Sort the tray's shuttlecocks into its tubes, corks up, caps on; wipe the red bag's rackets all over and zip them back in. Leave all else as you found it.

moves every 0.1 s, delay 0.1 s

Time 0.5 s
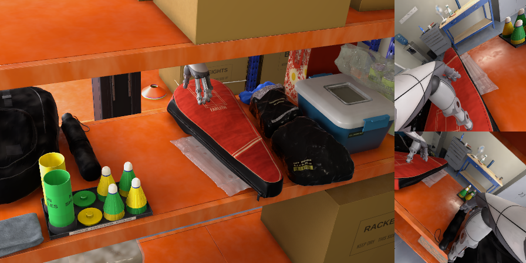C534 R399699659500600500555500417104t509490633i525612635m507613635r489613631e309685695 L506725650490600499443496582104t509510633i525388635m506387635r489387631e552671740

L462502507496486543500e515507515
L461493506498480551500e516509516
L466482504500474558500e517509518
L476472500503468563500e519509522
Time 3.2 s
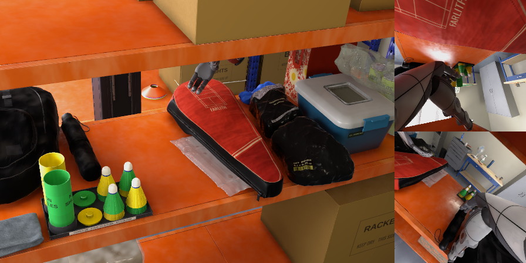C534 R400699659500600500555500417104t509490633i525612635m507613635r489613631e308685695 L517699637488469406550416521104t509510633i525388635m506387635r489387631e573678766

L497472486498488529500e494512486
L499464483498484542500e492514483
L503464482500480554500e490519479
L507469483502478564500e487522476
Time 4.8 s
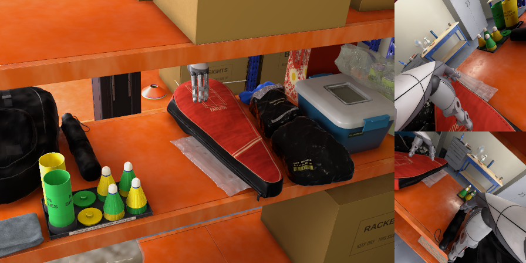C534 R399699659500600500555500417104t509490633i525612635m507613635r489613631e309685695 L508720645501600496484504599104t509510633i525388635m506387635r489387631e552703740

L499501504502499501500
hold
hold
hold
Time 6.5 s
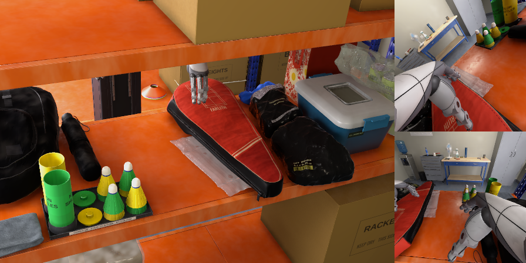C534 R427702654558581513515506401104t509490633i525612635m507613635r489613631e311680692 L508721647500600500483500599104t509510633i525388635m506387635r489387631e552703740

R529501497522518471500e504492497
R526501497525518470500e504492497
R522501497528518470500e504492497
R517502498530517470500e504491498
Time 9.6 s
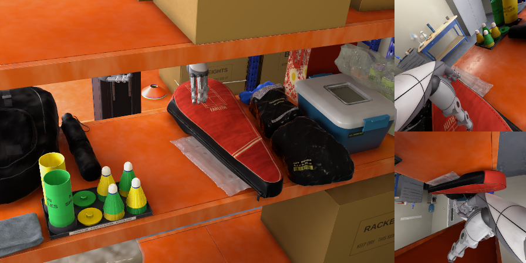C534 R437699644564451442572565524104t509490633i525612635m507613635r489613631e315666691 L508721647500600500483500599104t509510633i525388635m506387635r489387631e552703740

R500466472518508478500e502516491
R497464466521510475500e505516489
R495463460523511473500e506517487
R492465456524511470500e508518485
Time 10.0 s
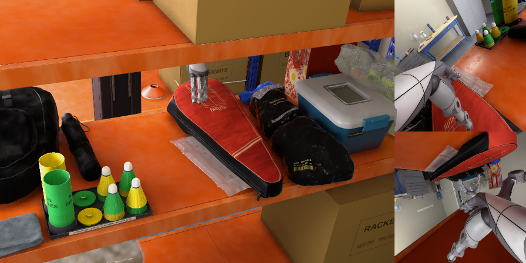C534 R436686630541451423591533527104t509490633i525612635m507613635r489613631e316670688 L508721647500600500483500599104t509510633i525388635m506387635r489387631e552703740

R488468452526512468500e512519483
R484474449528513467500e512519483
R482481447529513466500e514519482
R482490448530514466500e518518480
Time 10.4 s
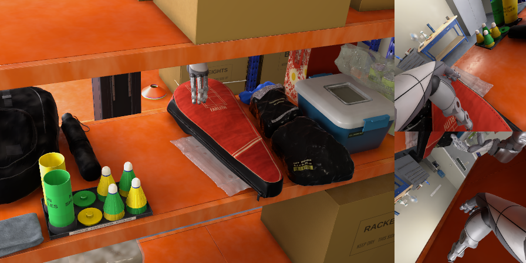C534 R429673609507472404597480513104t509490633i525612635m507613635r489613631e320676682 L508721647500600500483500599104t509510633i525388635m506387635r489387631e552703740

R484499450531514467500e522515479
R487509455531514468500e524512479
R491517461532515469500e525510479
R497523468533514472500e528509479
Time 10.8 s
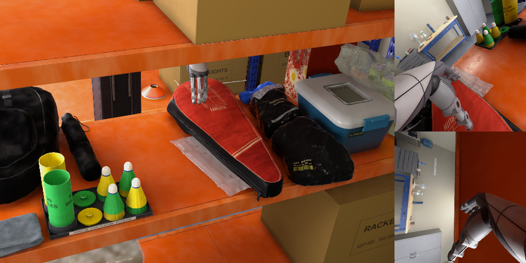C534 R420675587485518403574438477104t509490633i525612635m507613635r489613631e327681674 L508721647500600500483500599104t509510633i525388635m506387635r489387631e552703740

R503528476533513475500e529506480
R508532485532513478500e529505481
R512533494531512481500e528503483
R516532501530511484500e529500484
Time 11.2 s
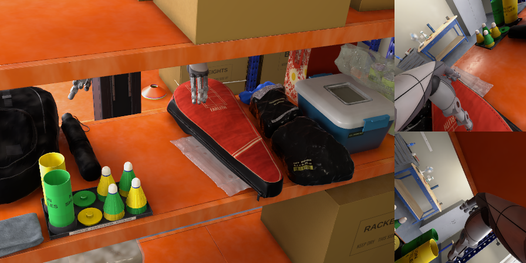C534 R420688576484565426539436435104t509490633i525612635m507613635r489613631e337683666 L508721647500600500483500599104t509510633i525388635m506387635r489387631e552703740

R519529508528510487500e528495486
R520525514525508490500e526496488
R521521517523506492500e523497490
R519516518521505494500e522495491
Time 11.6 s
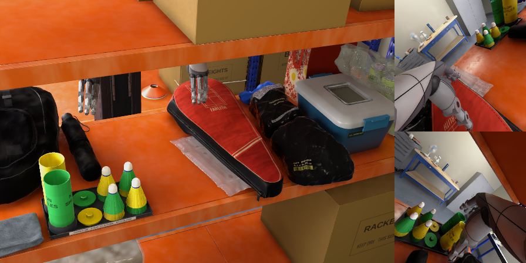C534 R428703579493592460516462409104t509490633i525612635m507613635r489613631e347682661 L508722647500600500483500599104t509510633i525388635m506387635r489387631e552703740

R517513518518505496500e521494492
R514509517514504498500
R511506515511502498500
R508503511508501499500
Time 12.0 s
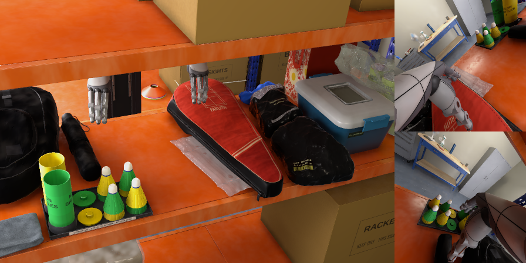C534 R436710586499599486507486401104t509490633i525612635m507613635r489613631e354680658 L508721647500600500483500599104t509510633i525388635m506387635r489387631e552703740

R504501507
R501500503501501500500
R500499502
R500499502500500500500
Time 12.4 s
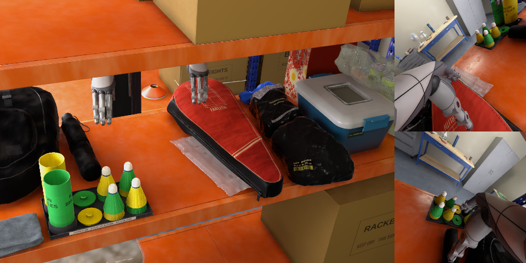C534 R438711589500600493506493400104t509490633i525612635m507613635r489613631e356680657 L508721647500600500483500599104t509510633i525388635m506387635r489387631e552703740

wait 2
R500498501r500497500
Rr499473500
Ri501500500r499442481
Rr500438454
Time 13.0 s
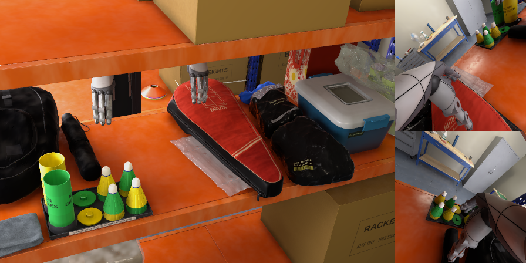C534 R438711589500600493506493400104t509490633i525612635m507613635r488605632e356680657 L508721647500600500483500599104t509510633i525388635m506387635r489387631e552703740

Rr501462446
Rr502487464
hold
Rr501500493
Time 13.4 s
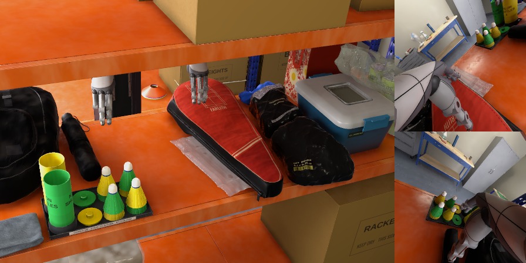C534 R438711589500600493506493400104t509490633i526612635m507613635r489543578e356680657 L508721647500600500483500599104t509510633i525388635m506387635r489387631e552703740

B501500500
B506501499
B515501499
B526502498
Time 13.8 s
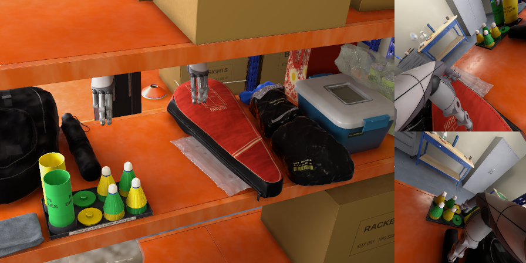C534 R438711589500600493506493400104t509490633i526612635m507613635r490543571e357680656 L508721646500600500483500599104t509510633i525388635m506387635r489387631e553703739

B535503497
B542503496
B545503496
B546504496
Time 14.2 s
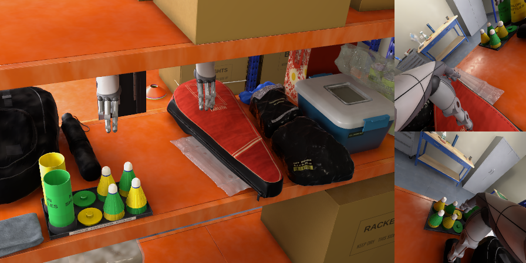C534 R445711578500600493505493400104t509490633i526612635m507613635r490543571e365680646 L516722634500600500484500599104t509510633i525388635m506387635r489387631e560703727

B544504496
B540503496
B534502497
B525502498
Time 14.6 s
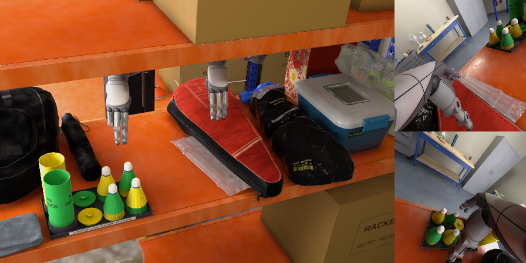C534 R454711563500600493504493400104t509490633i526612635m507613635r490543571e374680632 L525721619500600500485500599104t509510633i525388635m506387635r489387631e571703711

B515502499
hold
hold
hold
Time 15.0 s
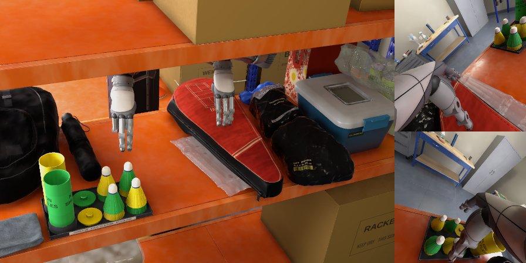C534 R458711557500600494503494400104t509490633i526612635m507613635r490543571e377680627 L529721612500600500485500599104t509510633i525388635m506387635r489387631e575703705

hold
hold
hold
hold
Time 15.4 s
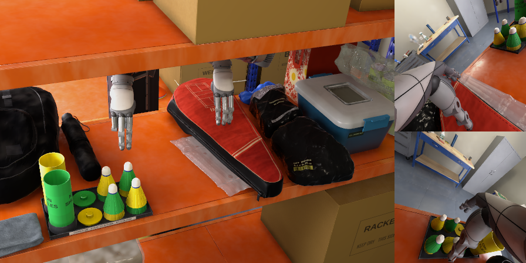C534 R458711557500600493503493400104t509490633i526612635m507613635r490543571e378680627 L529721613500600500485500599104t509510633i525388635m506387635r489387631e575703705

hold
hold
hold
R500511502t500503501i500498501m500499500
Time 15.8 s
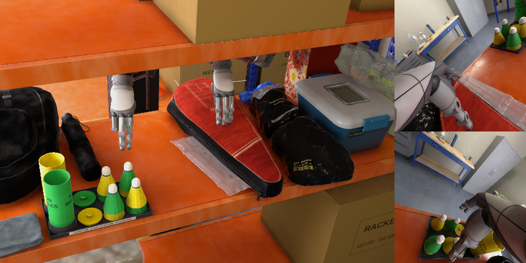C534 R458711557500600493503493400104t509490633i526612635m507613635r490543571e378680627 L529721613500600500485500599104t509510633i525388635m506387635r489387631e575703705

R499524502t501506501i500495501m500495500
R498536502t501509501i500492501m500492500
R498540502t502510500i500492499m500490500
R499535502t502509499m500490500
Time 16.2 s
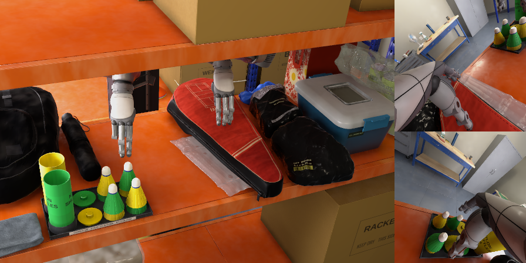C534 R457720557500600493503493400094t510496634i525604637m506608635r490543571e376684627 L529721613500600500485500599104t509510633i525388635m506387635r489387631e575703705

R499524502t501509500i500498498m500489500
R500512502t501509500i500497499m500489500
Rt502510500i500493500m500489500
Rt502510500i500490500m500489500
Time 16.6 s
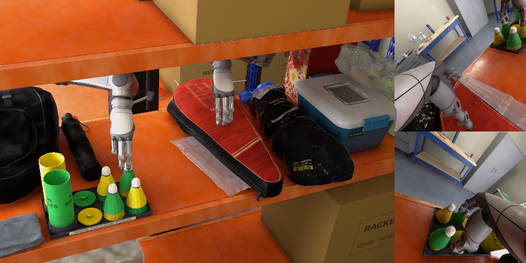C534 R457732557500600493503493400073t512508634i525599636m506594635r490543571e375689627 L529721613500600500485500599104t509510633i525388635m506387635r489387631e575703705

R500498502t501503500i500490500m500495500
Rt500503500i500490500m500496500
Rt500502500i500495500
Rt500501500i500499500
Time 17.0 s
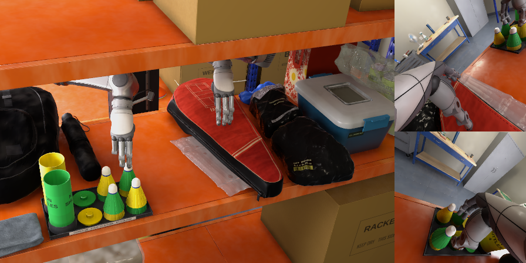C534 R457732558500600493503493400055t513515634i525587635m506585635r490543571e375689627 L529721613500600500485500599104t509510633i525388635m506387635r489387631e575703705

R500500502t500507499i500497499m500495499r500500498
R500509502499501500500t500501500i500497500m500497500r499500500
R500519503t501504500i500495500m500495500e501508500
R501523504t500503500i500496500m500496500r500500501
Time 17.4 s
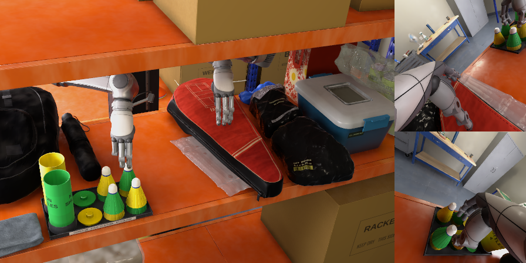C534 R457735558500600493503493400046t514520634i525582635m506580635r489543571e375690627 L529721613500600500485500599104t509510633i525388635m506387635r489387631e575703705

R501519503i500495500m500495500
R501510503t501503500i500495500m500495500
R500502502t500503500i500496500m500496500
Ri500496500m500495500
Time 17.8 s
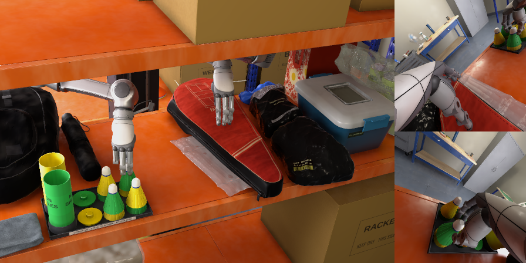C534 R457742558500600493503493400036t514523634i525576635m506574635r489543571e375693627 L529721613500600500485500599104t509510633i525388635m506387635r489387631e575704705

Rt500503500i500496500m501496500
Rt500503500i500496500m501496500
Rt501503500i500496500m500495500
Rt501503500i500496500m500495500
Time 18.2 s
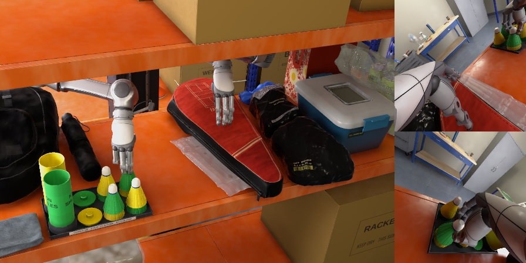C534 R457742558500600493503493400028t515527634i525571635m507569635r489543571e375693628 L529721613500600500485500599104t509510633i525388635m506387635r489387631e575704705

Rt501504500i500496500m500495500
Ri500496500m500495500
R500497502t500499500i500495500m499500500
R500485502i500498500m500501500
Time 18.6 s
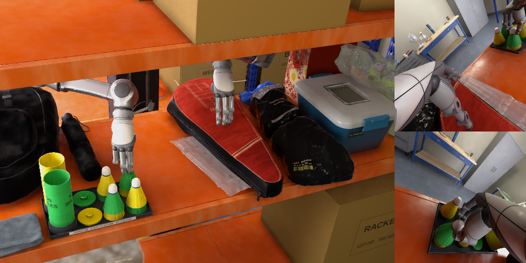C534 R457742558500600493503493400021t515529634i526567635m507565636r489543571e375693628 L529721613500600500485500599104t509510633i525388635m506387635r489387631e575704705

R500470501t500505499m500498499
R500457501t501511498i499499499m500495498r500500497
R499451500t501507499i500499499m500496499
R493450494t500506499i500498499r500500497e502476500
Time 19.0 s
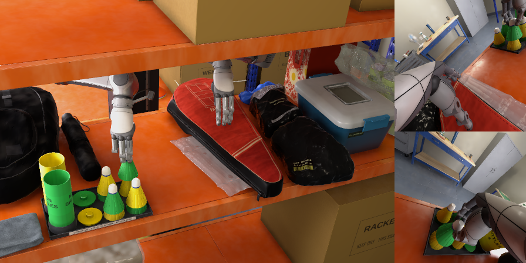C534 R457729558500600493503493400020t515530634i525567635m507564635r489543570e375689627 L529721613500600500485500599104t509510633i525388635m506387635r489387631e575704705

R485453486t500507499i500497499m500496499r500500497e500478501
R475461477t500508498i499496499m500496498r500500497e497485502
R468470469t501508498m500495498r500500497e497490502
R464476465t501509498r500501497e496491503
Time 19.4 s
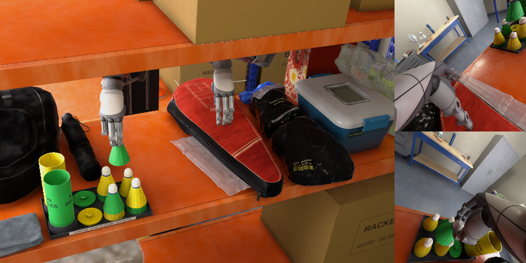C534 R449711551500600493503493400019t515530634i526567635m507564635r489543566e374680628 L529721613500600500485500599104t509510633i525388635m506387635r489387631e575703705

R464477464t501510498i499496499r500501497
R463478465t501511498i499495499m499494498r500501497
R464481466t501511497
R467487468t501510497m499494497r500501498
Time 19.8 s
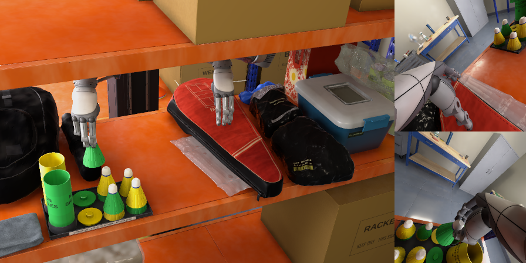C534 R432702536500600494503494400019t515530634i525567635m507564636r489545562e373676629 L529721613500600500485500599104t509510633i525388635m506387635r489387631e575703705

R470493471t501511497
R472498473t501510497r500502499
R474501475t501511498m500495498
R477502478t500511498
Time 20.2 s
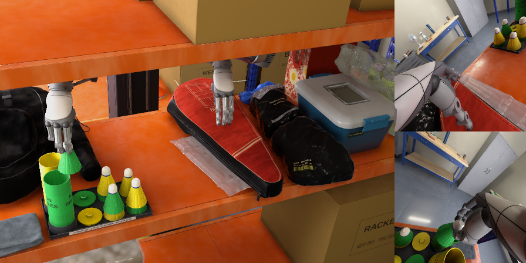C534 R419700523500600494503494400019t515530634i525566636m506564635r489546560e376676628 L529721613500600500485500599104t509510633i525388635m506387635r489387631e575703705

R482501483t500511498
R490500492t500511497
R497499499t500511497
Rt500509497i500496498
